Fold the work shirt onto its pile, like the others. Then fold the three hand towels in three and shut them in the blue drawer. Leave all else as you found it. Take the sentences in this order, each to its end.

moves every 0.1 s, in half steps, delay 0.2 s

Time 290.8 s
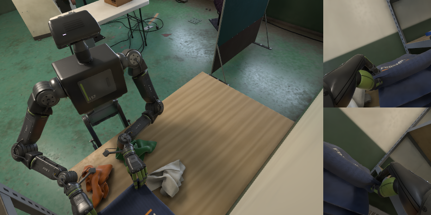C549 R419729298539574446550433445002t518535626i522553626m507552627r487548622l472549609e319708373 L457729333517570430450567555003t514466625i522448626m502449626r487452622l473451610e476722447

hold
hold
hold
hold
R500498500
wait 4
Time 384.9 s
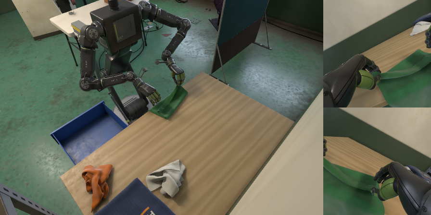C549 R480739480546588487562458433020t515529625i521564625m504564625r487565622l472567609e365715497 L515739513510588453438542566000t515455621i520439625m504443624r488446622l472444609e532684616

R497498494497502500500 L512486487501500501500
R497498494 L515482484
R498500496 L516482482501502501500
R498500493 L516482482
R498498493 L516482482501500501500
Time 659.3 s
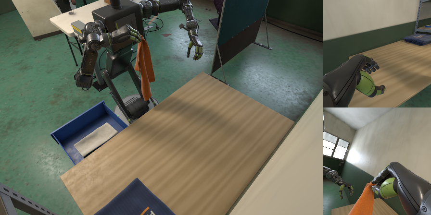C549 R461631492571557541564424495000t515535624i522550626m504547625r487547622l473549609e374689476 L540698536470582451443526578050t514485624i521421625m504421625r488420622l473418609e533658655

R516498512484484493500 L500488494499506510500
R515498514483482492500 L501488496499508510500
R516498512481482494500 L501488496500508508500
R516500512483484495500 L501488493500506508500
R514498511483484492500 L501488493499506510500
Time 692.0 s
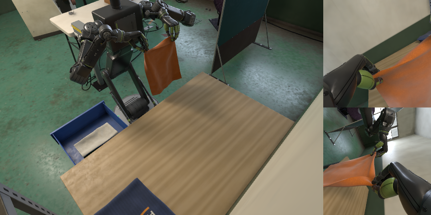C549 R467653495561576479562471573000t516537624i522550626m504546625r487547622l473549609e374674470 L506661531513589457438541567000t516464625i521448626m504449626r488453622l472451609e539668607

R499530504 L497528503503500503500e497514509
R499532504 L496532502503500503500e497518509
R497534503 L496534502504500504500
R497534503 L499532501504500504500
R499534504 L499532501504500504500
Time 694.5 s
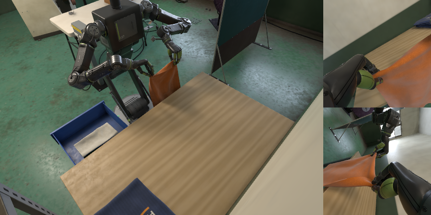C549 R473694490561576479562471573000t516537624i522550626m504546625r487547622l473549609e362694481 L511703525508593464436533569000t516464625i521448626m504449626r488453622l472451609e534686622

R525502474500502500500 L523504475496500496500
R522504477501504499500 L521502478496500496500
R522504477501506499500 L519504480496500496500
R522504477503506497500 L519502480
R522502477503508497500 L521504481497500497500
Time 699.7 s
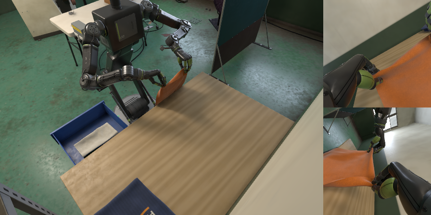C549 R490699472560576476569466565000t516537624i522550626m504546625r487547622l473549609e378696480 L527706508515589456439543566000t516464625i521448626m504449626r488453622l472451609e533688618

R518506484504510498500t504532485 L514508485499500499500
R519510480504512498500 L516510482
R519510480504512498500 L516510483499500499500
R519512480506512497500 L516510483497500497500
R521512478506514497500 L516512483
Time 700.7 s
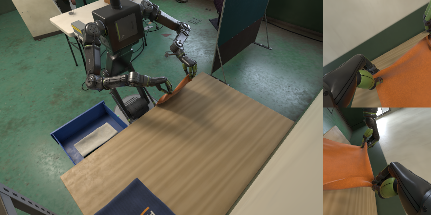C549 R500705461557577472578459547000t515537624i522550626m504546625r487547622l473549609e386699482 L535712499517587454440546565000t516464625i521448626m504449626r488453622l472451609e531691613

R518516481506514497500 L514514485
R518516481506514497500 L515512484499500499500
R516516483506516497500 L517514485
R516520483506516497500 L517516485499500499500
R516520483506516497500 L515518487
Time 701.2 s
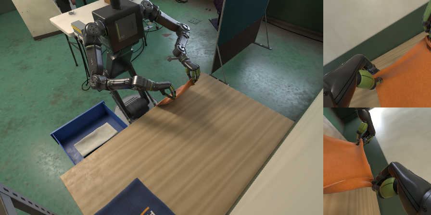C549 R505710455555577469582455535000t515537624i522550626m504546625r487547622l473549609e391701484 L539717494518586453441548564000t516464625i521448626m504449626r488453622l472451609e530692609

R516520483506516497500 L514518485499500499500
R516520482506516497500 L514516485
R515522484506516497500 L515518487499500499500
R515522484507516498500 L512518487
R515522484507516498500 L512518487496500499500
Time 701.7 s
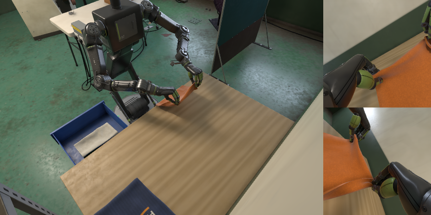C549 R510716450553578466585451520000t515537624i522550626m504547625r487547622l473549609e396704488 L544722489519586452441549564000t516464625i521448626m504449626r488453622l472451609e528693606

R515520484506516497500 L514518488
R514524485506516497500 L514520488
R515524484506516497500 L514518485
R514524485506516497500 L514518485
R514522485506516497500 L512518487499498499500e492502479
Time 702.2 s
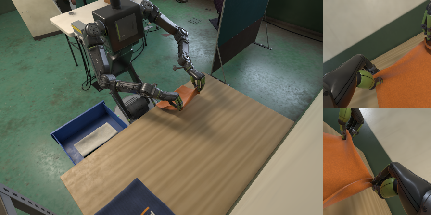C549 R515723445550579464586448504000t515537624i522550626m504547625r487547622l473549609e402706492 L548728485519585451441550563000t516464625i521448626m504449626r488453622l472451609e526696602

R512524484506516497500 L514520488
R514522485506516497500 L512520487500500497500
R514522485506516497500 L514520488
R514524485506516500500 L512520490499500499500
R511526486506516500500 L512522490
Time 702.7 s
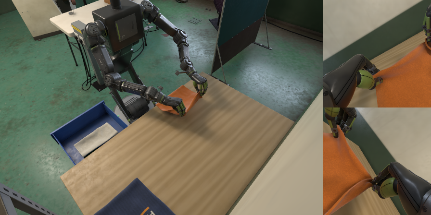C549 R519730441546580462584446489000t515537624i522550626m504547625r487547622l473549609e410708497 L552734481521584450441551563000t516464625i521448626m504449626r488453622l472451609e523697597

R512526487506516497500 L511524488499500499500
R511524486506514497500 L514522488
R511524486504512498500 L512522490
R512526487504512498500 L514522488
R512524487504512498500 L514524488
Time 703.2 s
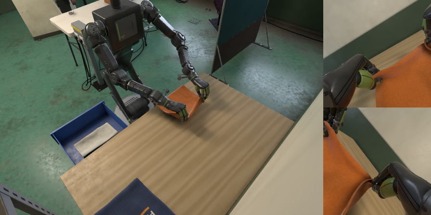C549 R523737436543582461580446475000t515537624i522550625m504547625r487547622l473549609e418706501 L555741477521584450442552563000t516464625i521448626m504449626r488453622l472451609e519699592

R511522491504510498500 L512522490
R510520493503508497500 L511520491
R511518500503506497500 L508516494
R503510494501506499500 L504510496
R494500495500506500500 L501504499
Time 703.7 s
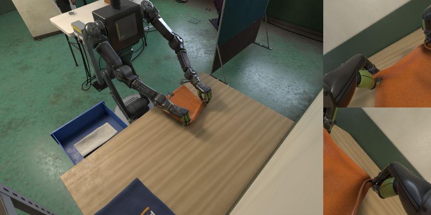C549 R527745433541582461577446465000t514537624i522549625m504547625r487547622l473549609e428698501 L559748473521584450442552563000t516464625i521448626m504449626r488453622l472451609e514700585

R493496499 L499500501
hold
hold
hold
hold
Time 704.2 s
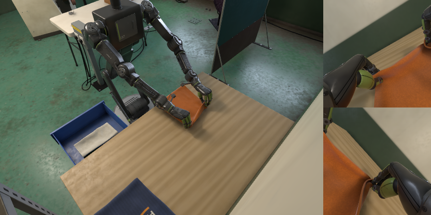C549 R528747431540582460575446462000t514537624i522549625m504547625r487547622l473549609e432692500 L559750472521584450442552563000t516464625i521448626m504449626r488453622l472451609e512700582

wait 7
R495494509t504527487i497484492m501494496r500503501l499503501 L499494504t503468485i498518492m500507496r499496500l499497501
R492494506501500501500t502507497i499504500m500511501r499515502l496512503 Lt501490495i500497500m499491499r498482502l497486503
R490494505t501482501i500527502m500532503r499532502l498530502 L497494503t499516499i500477500m500477501r498473501l498473502
R492490503503502500500t501471501i500530500m500531501r499531500l501532499 L499492501501500501500t498527500i499474500m500474500r500467500l502468499
R495490506t501470501i499525499m501521499r501521498 L499490501t499532500i498477498m501481499r501479498
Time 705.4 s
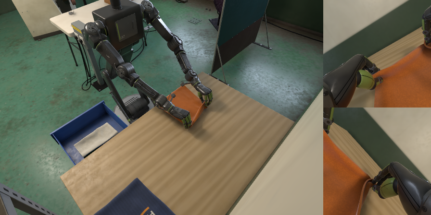C549 R527747432539583460575446462000t514538623i522554626m503554626r487556623l470557611e431693500 L560750473521584450442552562003t516462624i522444627m503444626r486443623l470443611e512700582

R495490506503502500500t500485500i499513498m501511498l502509498 L497490503t500517500i499486499m500487499r502489498
R497488506503502500500m501505499r501504499l501503499 L496494504501500501500t500505499r501497499l501496499
R496490507504502498500 L496492502t500499500m500496500
R495490506504504498500r500501500e499500499 L497488500503500500500
R493490504506504500500l500501500e499500499 L497488500504500501500
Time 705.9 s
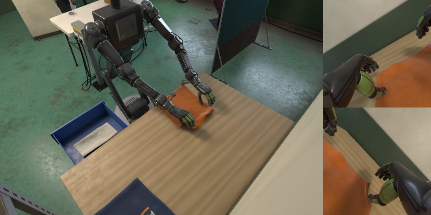C549 R527745432539584462575447460059t515510624i521583625m504583626r487583622l472585609e431696502 L560748473520585451441551563059t515491624i521417626m504417626r487417621l473415609e514699583

R494486503506504500500e499502501 L499486501
R495486506506504500500e499506504 L497486503503500503500
R493484507506504500500e497506503 L496484504503498503500
R492484509508504500500 L497482503506498503500
R490484507508504500500 L494484503506500503500
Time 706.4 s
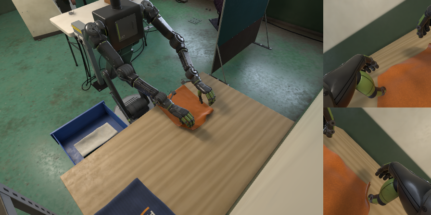C549 R526743432538586465573449454059t515510624i521584625m504584626r487584622l472586609e429699503 L560746473519586453440548564059t515490624i521416626m504417625r487416622l473414609e516696583

R488482507508506500500 L496482504506500503500
R486480509510506498500e492510503 L497480506506500503500
R486480512511506500500e487510499 L495478506506500503500
R485484510510506501500e490508499 L493480504504500504500e514478497
R486484512508506500500e492508500 L495484506504500504500
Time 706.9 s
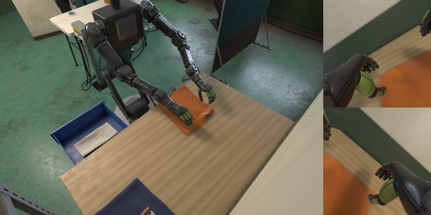C549 R524739434537588471570453446059t515510624i521584625m504584626r487584622l472586609e427703505 L559742474517589458439543566059t515490624i521416626m504417625r487416622l473414609e520692584

R488488510507504498500e491504497 L497486506504500501500
R490490507e493502496 L496490504504500501500
R493492504503502500500e497498494
L496496502
hold
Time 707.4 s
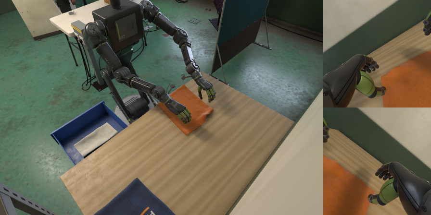C549 R521736437536590475568456441059t515510624i521584625m504584626r487584622l472586609e424706505 L558738475515591461438539568059t515490624i521416626m504417625r487416622l473414609e523688585

hold
R490498510501500501500t500506500i500494500m500494500r500494500l500494500 L493496510501500501500t500494500i500505500m500506500r500506500l500505500
R482498519503502503500t500503500i500498500m500499499 L488496519503500503500i500511500m500510500r500510500l500510500
R471498528506504505500t501514499i500493500m500496499r500494500l500494500e482522510 L482496527506502503500m500505500r500505500
R466496536509506505500t500504500i500495500m500495500r500495500l500495500e470524505 L477496533507504504500t500496500m500505500r500505500l500503500
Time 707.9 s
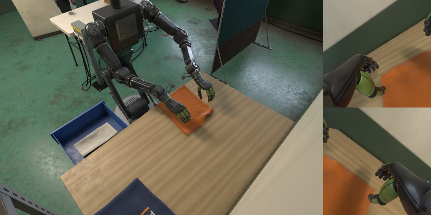C549 R520737438535591476568458440053t515512625i521581625m504581626r487581622l472583609e423706506 L558738476515591462437538568053t515487624i521419626m504420625r487419622l473418610e524688586

R462498541510506507500t500504500m500495500r500495500l500495500e462522497 L476496540509504505500t500496500l500502500
R460498542510506507500t499501500i500496500m500495500l500497500e459516491 L474496542510502507500t500496500l500501500
R459500544510506507500t500505500m500499500e457512484 L473498540510502507500t500499500
R460502545512506508500t501518496i500491498m500496499e457508482 L473498540510504507500t500496499i500503499m500502499
R460502545512506508500t500504500i500497500m500499500e461504477 L473498540510504507500t500498500i500500499m500501500
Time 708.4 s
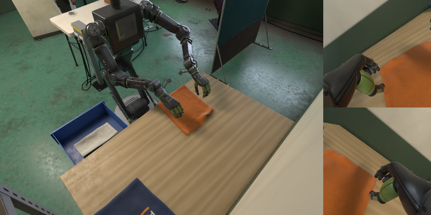C549 R511737448529594482566467433040t515520624i521574625m504575625r487574622l472576609e414713507 L552738486510594469437530572039t515481624i521427626m504427625r487426622l473425609e528687594

R460502545510506510500t499496500i500501500m500498500e462500476 L476496540510504507500i500499500
R462504544512506508500t499490502i500504501e465500481 L476498540510504507500m500499500
R460504542512508508500e473506497 L476500540510504507500
R460508542510508507500e479512511 L474504539510506507500
R463510545511508505500e482516516 L474506539509506508500
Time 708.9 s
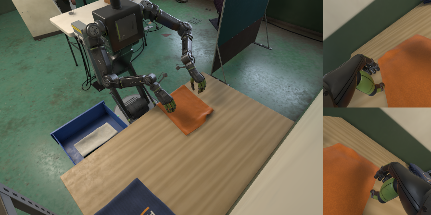C549 R500738461521597490564478426035t515522624i521572625m504573625r487573622l472576609e402715502 L545738497503597477438520576037t515479624i521427625m504427625r487426622l473425609e532685603

R463514545513508507500 L476512540509506508500
R462516544512508508500 L474516539510506507500
R466516542510508507500 L476518535509506505500
R470516538510506504500 L480518533509506505500
R475514529507504504500 L482516527506504505500
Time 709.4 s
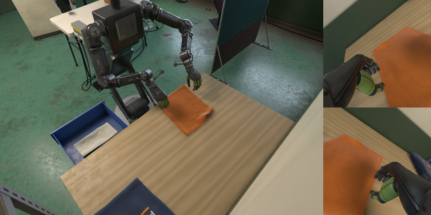C549 R490742473515599498559490420037t515521625i521573625m504573625r487573622l472576609e396720507 L539742507496599485442510581037t515479624i521427626m504427625r487426622l473425609e534683610

R481510520506504503500 L488510519504502504500
R489504512 L493504510
R496498504501500501500
R499498501 L497498500
hold
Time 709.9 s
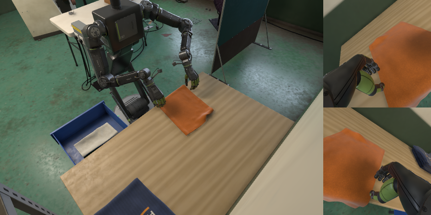C549 R486745479513599503556495417037t515521625i521573625m504573625r487573622l472576609e393722511 L536745513492599490444504582037t515479624i521427626m504427625r487426622l473425609e534684614

hold
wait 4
L496498499
hold
hold
hold
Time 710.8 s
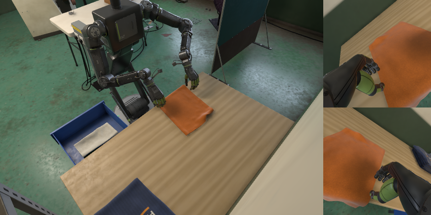C549 R486745479512599503556496418037t515521625i521573625m504573625r487573622l472576609e393722511 L536745513492599490444504583037t515479624i521427626m504427625r487426622l473425609e534684614

R503508497 L501508499
R507520493501500501500 L504518496501500501500
R508524494 L504524496503500503500
R504524496503500500500 L503524497
R501526499 L500524500e497504489
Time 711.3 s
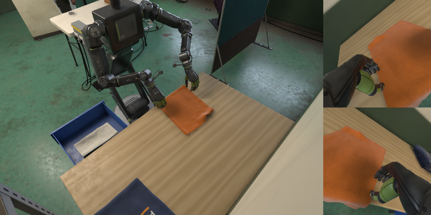C549 R487748478511599504556497417037t515521625i521573625m504573625r487573622l472576609e394722511 L536748512492599491444503583037t515479624i521427626m504427625r487426622l473425609e534685613

R497524500 L499522501501500499500
R497514503 L497512500
hold
hold
hold
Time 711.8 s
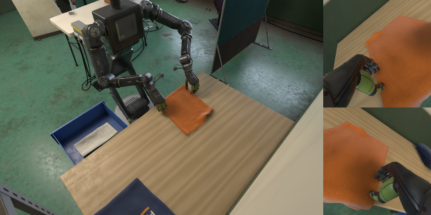C549 R488754478511599505556498417037t515521625i521573625m504573625r487573622l472576609e394723512 L537754512491599492444502583037t515479624i521427626m504427625r487426622l473425609e533686611

R497500500 L499498501
R497502500 L499502501
R497504500 L499504501
R497504500 L497504500
R499506501 L497504500
R497508500 L497504500
R497508500m499501501 L497506500
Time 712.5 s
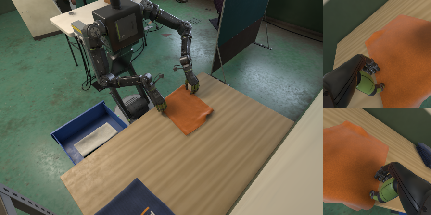C549 R488755478511599505556498417037t515521625i521573625m504572625r487573622l472576609e393723512 L537755512492599492444502583037t515479624i521427626m504427625r487426622l473425609e533687611

Lm500500501
hold
Rt501501500 Lt500501500
hold
Rm500502501
hold
Rt501506500i500495500m500496501r500494500l500495500 Lt500496500i500506500m500505500r500505500l500504500
R497506500m500496500 L499506501
Ri500495500m500495500r500494500l500495500 Li500506500m500505500r500505500l500504500
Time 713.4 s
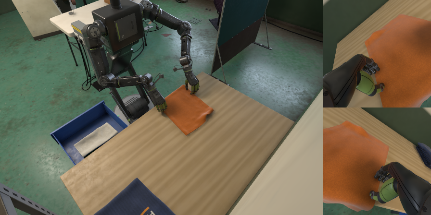C549 R488755478512599505557497418037t515520624i521572625m504572625r487573622l472576609e394723512 L537755511492599492444502583037t515480624i521427626m504428625r487426622l473425609e532687610

Rt500505500i500495500m500495500r500494500l500495500 Lt500496500i500506500m500505500r500505500l500504500
Rt500505500i500495500m500495500r500494500l500495500 L497506503t500496500i500506500m500505500r500505500l500505500
Rt500505500i500495500m500496500r500494500l500495500 Lt500495500i500506500m500505500r500505500l500505500
Rt500506500i500495500m500496500r500494500l500495500 Lt500495500i500507499m500504500r500505500l500505500
Rt499506500i500495500m500496501r500494500l500495500 Lt500495500i500507500m500504501r500505500l500506500
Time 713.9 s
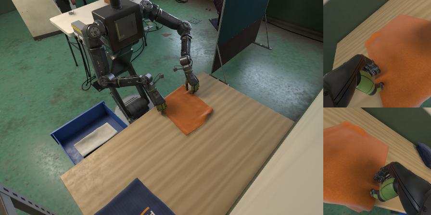C549 R488755477512599505556497418024t515526625i521565625m504566625r487564622l472568609e394723512 L537755511492599492444502583027t515477624i521436626m504435625r487434622l472431609e532687610

Rt499506500i500494500m500496501r500494500l500495500 Lt500494500i500506500m500504501r500505500l500506500
R496508502t499507499i500494499m500496500r500494500l500495500 Lt500494500i500506500m500505500r500505500l500506500
Rt500507499i500494500m500495500r500494500l500495500 L497504503t500493500i500507500m500505500r500505500l500506500
Rt500507499i500494500m500495500r500494499l501495500 Lt500493500i500507499m500505500r500505500l500506500
R496506502i500495500r500494499l501495500 L499506501t500493499i500507498m500505500r500505500l500506500
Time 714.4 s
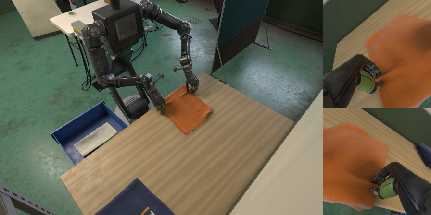C549 R488755478512599505556497418011t515533625i521558626m504559625r487555622l472560609e394723512 L537755511492599492444502583014t515472625i521444626m504442625r487442622l472440609e532687610

Rt500506500i500493499m500496500l500495500 Lt500493499m500505500r500506500l500506500
Rt500501499i500493498m500495500l500495500 Lt499497499i500504499m500505500r500506500l500506500
R496508502t500501499l500495500 Lm500505500r500505500
Ri499497499m500495500 L497506503t500491498m500502499
Rt500510497i499496498m500499499 Lt502477492i499510496m500504497
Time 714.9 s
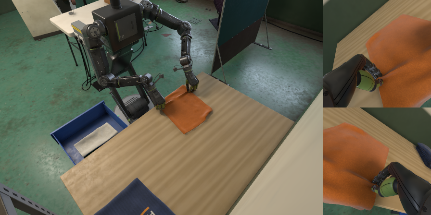C549 R488755478512599505556497418003t515535625i522552626m504554625r487547621l472552609e394723512 L537755511492599492444502583003t515467625i521450626m504449626r487450622l472449610e532687610

Rt502523493i498489496m500496498 Lt503465485i498516492m501507495
Rt503534485i498483492m500494496 Lt504463482i498518491m501508495
R496506502t504536483i498480491m501492496 Lt504464483
Rt504535483m501492496
hold
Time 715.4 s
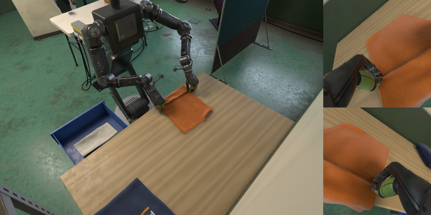C549 R488755478512599505556497418000t515537625i521551626m504552625r487547621l472549609e394723513 L537756511492599492444502583000t516464624i521450625m505451624r487453622l472452610e532687610

R497508500 L499506501
Rt504534483i497479490m500492496 Lm500508496
R497506500
Li499520491
Lm499508496
hold
Lt504465483
Li499520490m500508496
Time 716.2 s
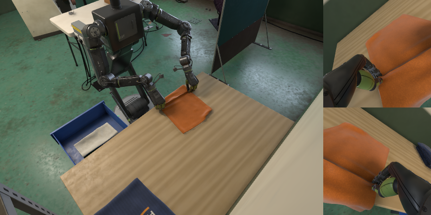C549 R488755478512599505557497418000t515538624i522552626m504551624r487547621l472549609e394723512 L537756511491599491444502583000t515464624i520450626m506451624r487453622l472452610e532687610

hold
R497508500
hold
Lt504465483
R497506500
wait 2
R497498500 L499498501
R497488500 L499488501
R497476500 L499474501
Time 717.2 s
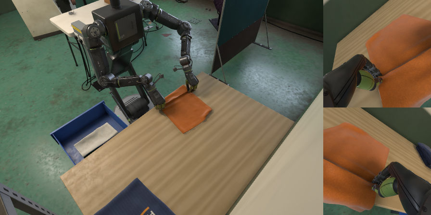C549 R488755478512599505556497418000t515538624i522552626m504551624r487547621l472549609e394723513 L537756511492599492444502583000t515464624i520449626m505452624r487453622l472452610e532687610

R497462500 L499460501
R496456502497500500500 L496452502497498500500
R499452501 L496452502496498499500
R499452499497498497500 L496452502497498497500
R499452499497496497500 L497452500497498497500
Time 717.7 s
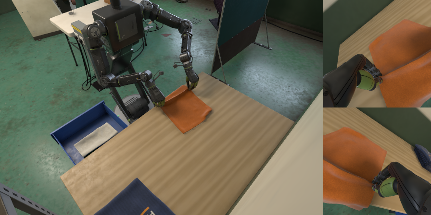C549 R487748478511599504556497417000t515538624i522552626m504551624r487547621l472549609e395722511 L537747511491599491443503582000t515463624i520449626m505451625r487453622l472452610e534684612

R497454497497496497500 L494452500496498496500
R497452497496498496500 L493452502496498496500
R497452497496498496500 L493452502497498497500e509480503
R497452497497496497500 L493452502497496497500e508478500
R497452494497496497500t504534483 L493454502497496497500
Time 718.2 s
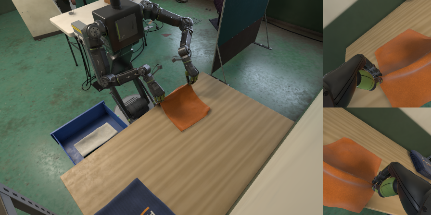C549 R488735477514599501558492419000t515538624i522552626m504551624r487547621l472549609e396720509 L536735511495599487442508581000t515463624i520449626m505451625r487453622l472452610e536681614

R497452494496498499500 L493452502497498497500
R497454497496498499500 L493452502497498497500
R497452497496498496500 L493452502496498496500
R496452496496498496500 L493454502494498497500
R494454497497496497500 L490452502496498499500
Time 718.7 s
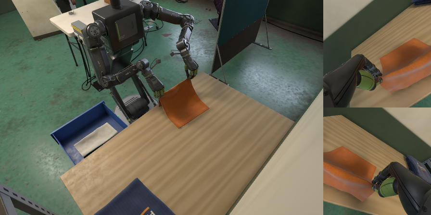C549 R487723476516599498560488421000t516538624i522552626m504551624r487547621l472549609e398718505 L535723512498599484440512579000t515463624i520449626m505451625r487453622l472452610e537676615

R496452499497496497500e508484480 L490452502497498497500
R494454497496498496500 L490452502496496496500
R494452497496498496500 L492454503496496496500
R494454500496496496500 L492454503496498496500
R494452500496496496500 L492452503496498496500
